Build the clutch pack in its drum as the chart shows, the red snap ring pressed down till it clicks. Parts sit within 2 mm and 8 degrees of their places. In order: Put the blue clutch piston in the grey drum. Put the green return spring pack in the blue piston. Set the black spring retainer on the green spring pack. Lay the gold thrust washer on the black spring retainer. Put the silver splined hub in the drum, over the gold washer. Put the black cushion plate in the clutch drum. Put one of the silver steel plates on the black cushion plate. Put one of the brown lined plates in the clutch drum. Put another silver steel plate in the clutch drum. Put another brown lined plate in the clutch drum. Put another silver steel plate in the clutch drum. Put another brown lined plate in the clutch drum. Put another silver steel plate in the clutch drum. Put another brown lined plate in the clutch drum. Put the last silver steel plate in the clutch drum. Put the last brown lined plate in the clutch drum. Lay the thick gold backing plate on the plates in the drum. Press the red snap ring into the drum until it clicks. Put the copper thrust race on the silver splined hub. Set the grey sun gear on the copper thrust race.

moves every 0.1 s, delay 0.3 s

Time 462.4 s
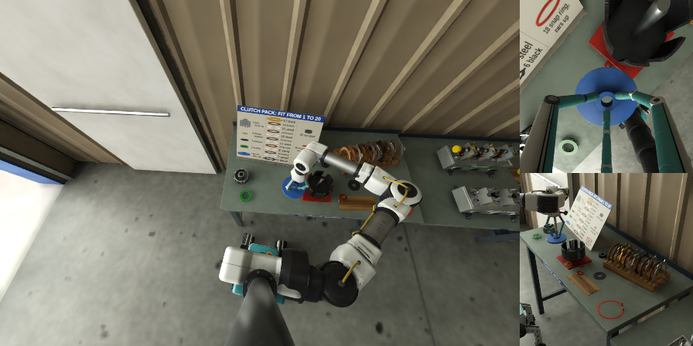C565 R552743347500600500512500401035t500477698i521514699m480513700e625655298

R567469512500482500500
R568478511499482499500
R563488510500483499500t500527491m537477482
R547500507500487499500
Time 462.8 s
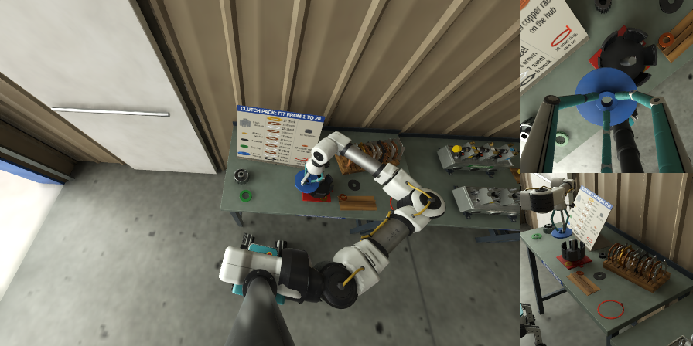C565 R568731350500600500525500403035t500477698i521514699m480513700e631650290

R529510505500491500500
R513512502e504504494
Re502502496
hold
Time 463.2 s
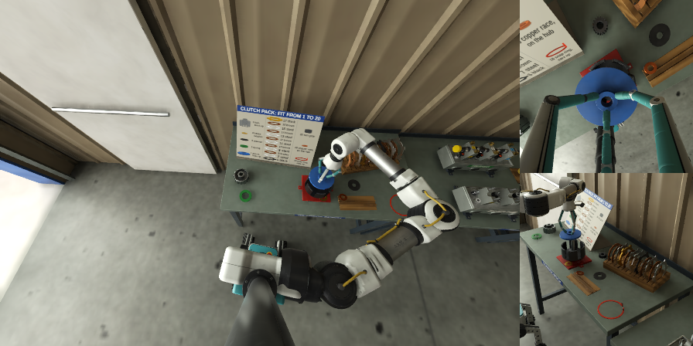C564 R586728353500600500542500409035t500477698i521514699m480513700e636650280

hold
hold
R499499500500500499500
R499501500499500499500
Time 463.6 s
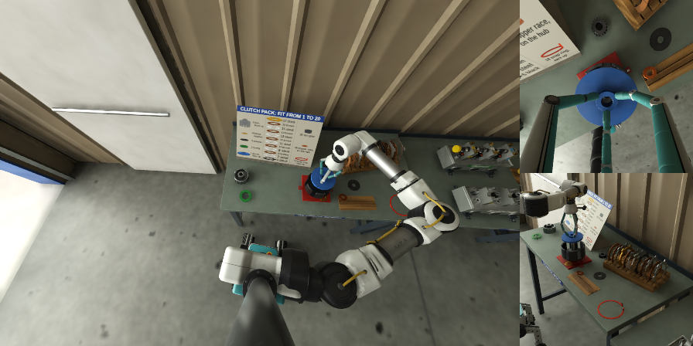C565 R588731353500600499544499410035t500477698i521514699m480513700e636651280

R499503500498500498500
R499504500
R498506500
R498509499i462480483m538478481
R498514499
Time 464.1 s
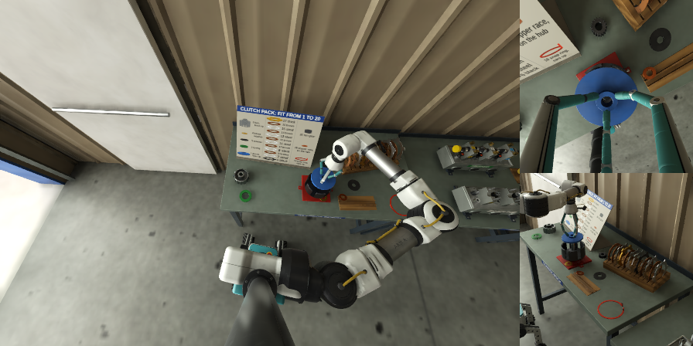C564 R588732354501600498544498410035t500477698i521514699m480513700e636651281

R499519499
R499526499
R499532499
R499537499
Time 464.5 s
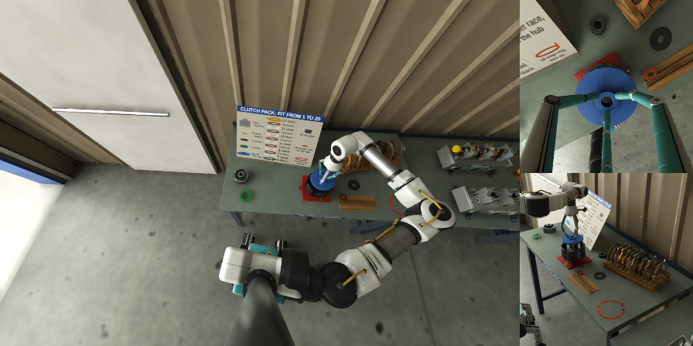C564 R588736354501600497544497410035t500477698i521514699m480513700e635652282

R499539499
R499539499
R499536499t500526492e498513502
R499530498e498510502
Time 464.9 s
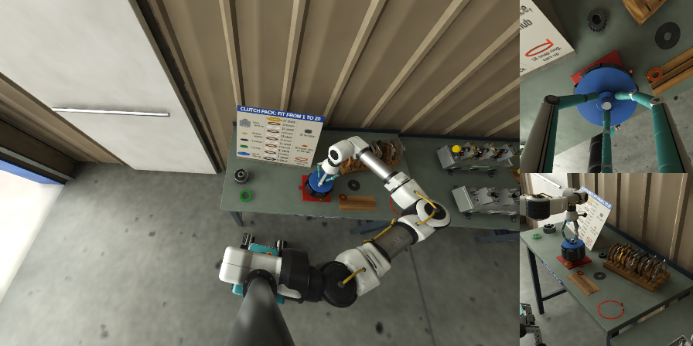C564 R588746354501600497544497410035t500477698i521514699m480513700e635657283

R499522499
R499513499
hold
R499501499
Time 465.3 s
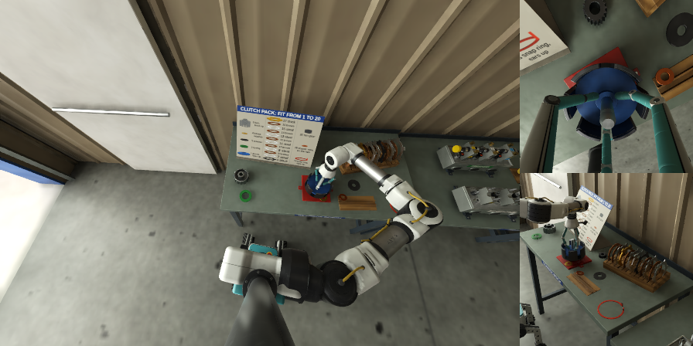C565 R588756354501600497544497410035t500477698i521514699m479513700e634660284

hold
hold
R499499499t500513497i480490494m521488493
Rt500501500i500500501m500500501
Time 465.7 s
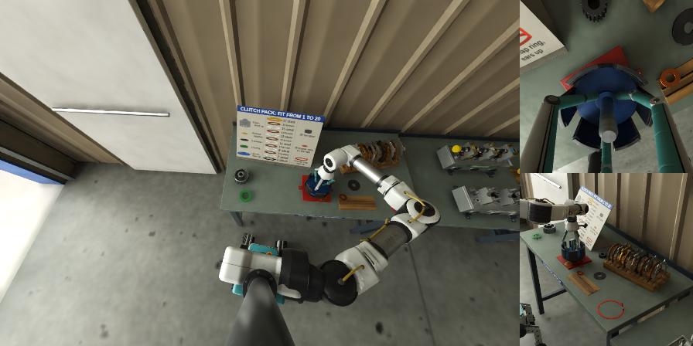C564 R588760354501600498544497410035t500477698i521514699m479513700e634661284

Rt500499500i501500500m499500500
R499500499t500499500i501500500m499501500
Rt500499499i501501499m499501499
Rt500498500i502501500m498501500
Rt500492500i506503499m493504499
Rt500492501i505502500m494503500
Rt500495501
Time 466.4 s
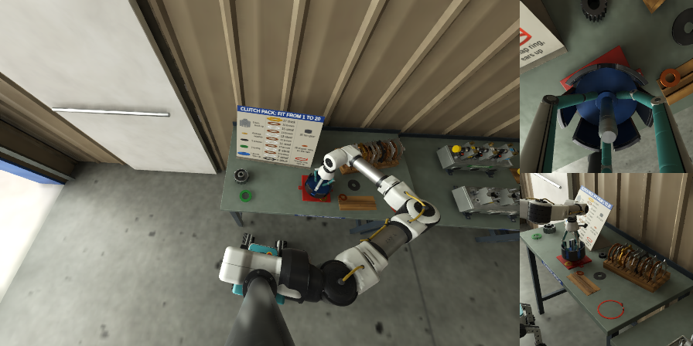C564 R588760354501600498544497410041t500474698i524515700m477514700e634661284

Rm499500500
R498492499
R498480500
R498462500
R498445501
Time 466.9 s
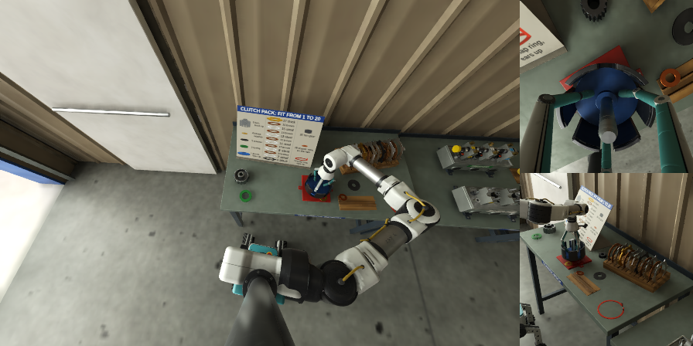C564 R588760354501600498544497410055t500466700i529517699m471517700e634661284

R497432500
R496424501
R485429499t500495500i505502500m496502500
R469442497t500489500i510505500m491505500
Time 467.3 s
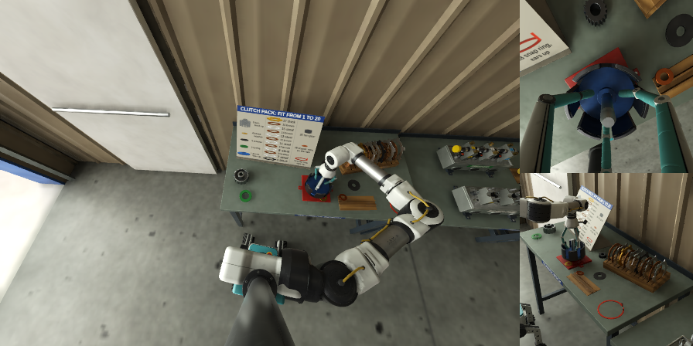C564 R588752354501600498544497410055t500466700i529517699m471517700e635658283

R451465494t500485500i514507500m487508500
R437490492500500500500t500486500i513507500m487507500
R430510491e479500533
R427522490e475503536
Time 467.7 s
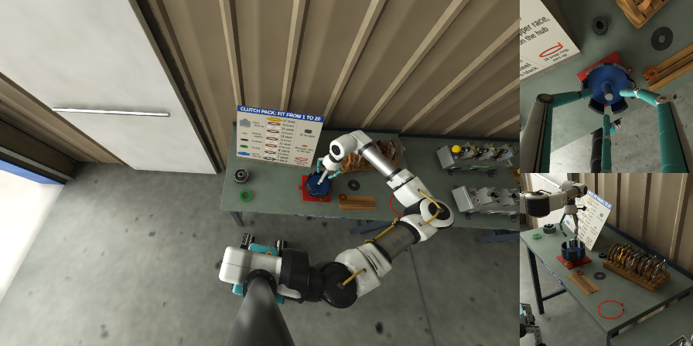C564 R583730354501600498544498410070t500458700i536521700m464521700e634650285

R426527490
R426528490
R426529490501500501500
R425529490
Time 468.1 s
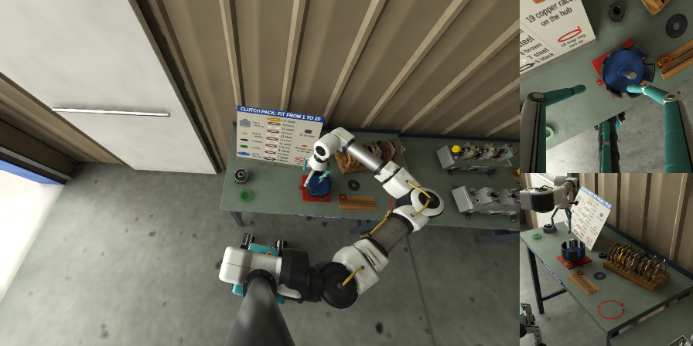C564 R563732352502600498543498410093t500447700i546526700m454526700e626650296

R426529489
R425529489
R426529489
R426529490
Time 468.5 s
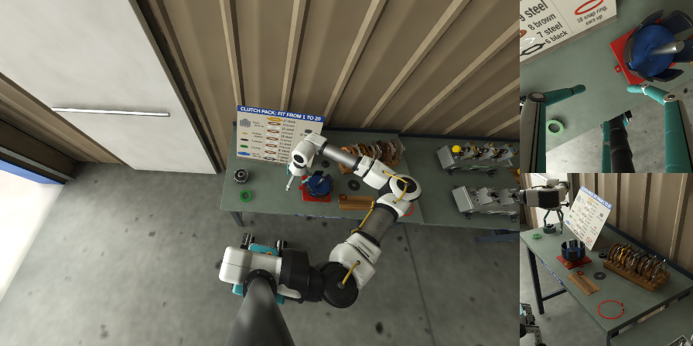C565 R545740350501600498543498410094t500447700i546526700m454526700e618653305

R426530490
R426530489501500500500e442520528
R426530489
R426529489
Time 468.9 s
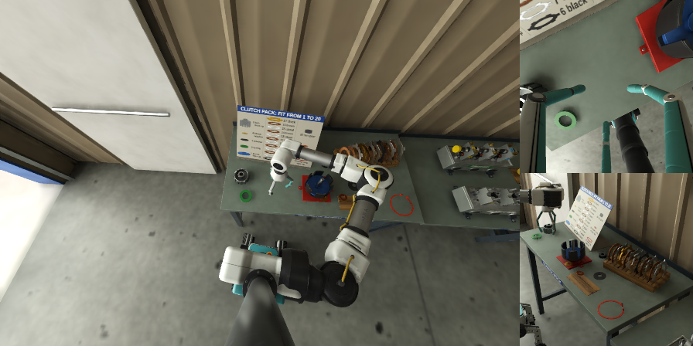C565 R523749347501600498543498410094t500447700i546526700m454526700e603660317

R427529490501500501500
R429529490
R441529491
R458528493
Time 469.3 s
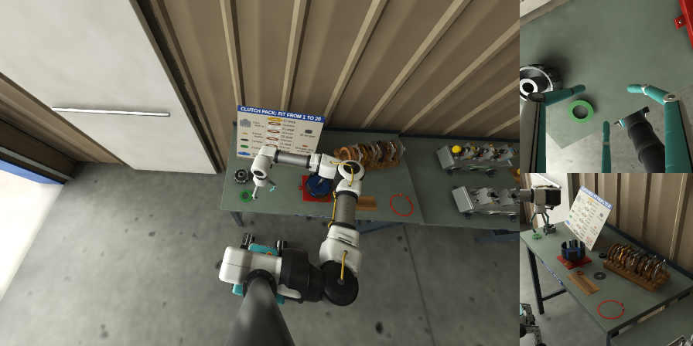C565 R501758344501600499543498410094t500447700i546526700m454526700e584666326

R475522496
R488514498
hold
R498502499501500500500
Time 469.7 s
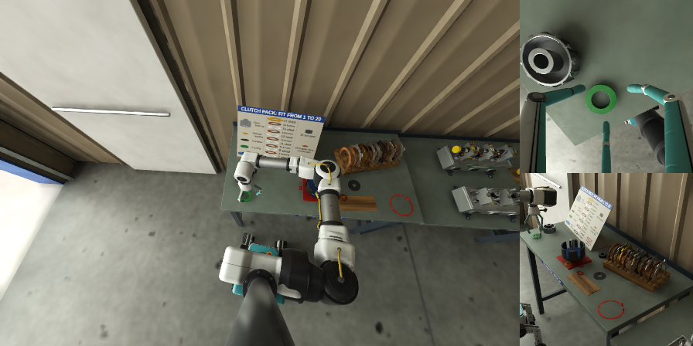C565 R483767342501600499544499410094t500447700i546526700m454526700e568673329

hold
R499500499
hold
R500502499
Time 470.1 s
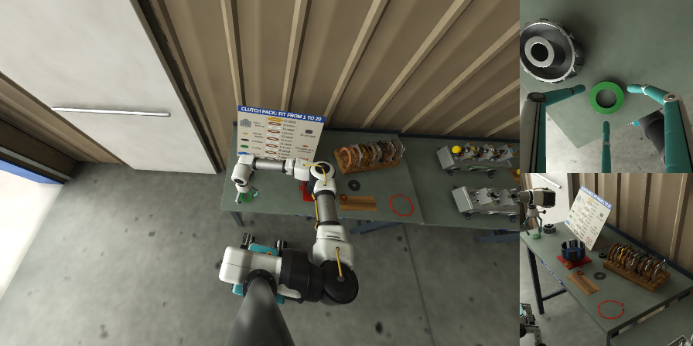C565 R480771342500600500543499410094t500447700i546526700m454526700e565676329

R500507499
R500510499
R500512499
R499509500
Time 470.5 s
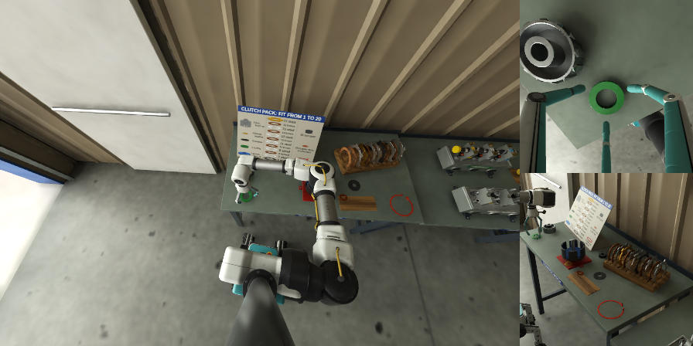C565 R480771342501600500544500410094t500447700i546526700m454526700e565676329

R499506500
hold
hold
Rt500505500i495497500m505498500
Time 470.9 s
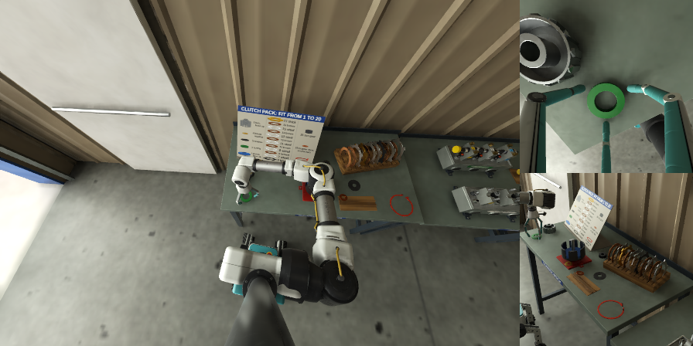C565 R481775342501600500543500410094t500447700i546526700m454526700e565678328

Rt500511500i490495500m510495500
Rt500512500i490494500m510494500
Rt500512500i490494500m510494500
Rt500512500i490494500m510494500
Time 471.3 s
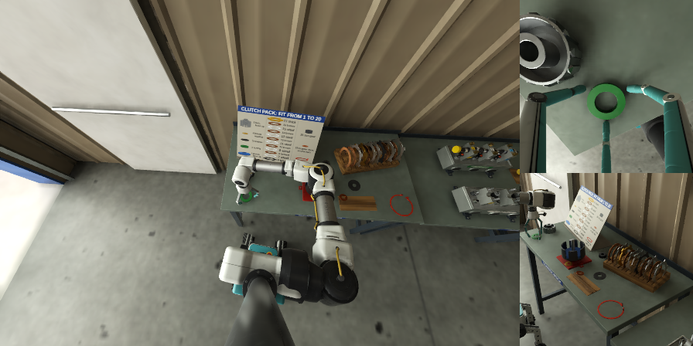C565 R481775342501600500544500410083t500452700i541524700m458524700e565678328

Rt500504499i495497499m505497499
Rt500511497i485491496m515491496
R499500499t500519495i475485493m525485493
R499494499t500522495i473484493m528483493
R499484499
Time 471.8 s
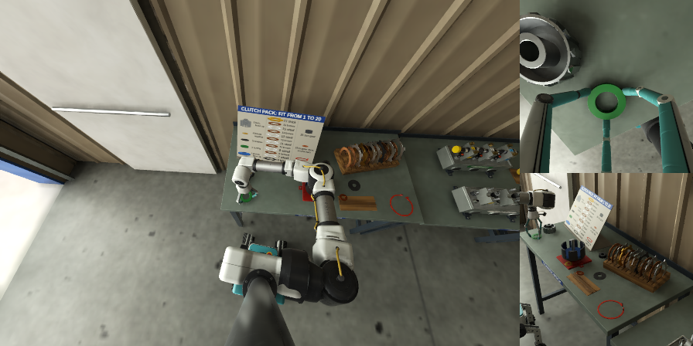C565 R480775342500600500543500410070t500460700i536521700m463522700e565678328

R499469499i473484493
R500452499t500520496
R504439499
R510430500500500500500
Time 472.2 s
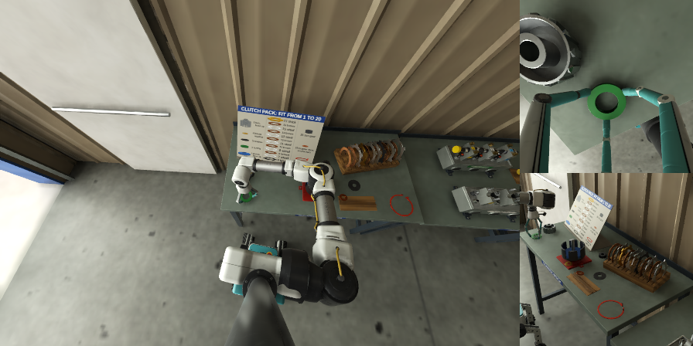C565 R481773342501600500543500410068t500461699i535521699m465521699e565676329

R521430501
R534433503
R547443504
R559453506
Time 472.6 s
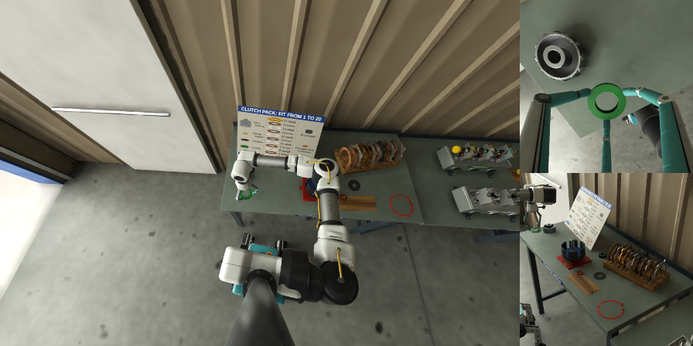C565 R482759342500600500543500410068t500461699i535521699m464521699e568669330

R566464506
R571474507
R573479507e564485470
R575483507e563487466
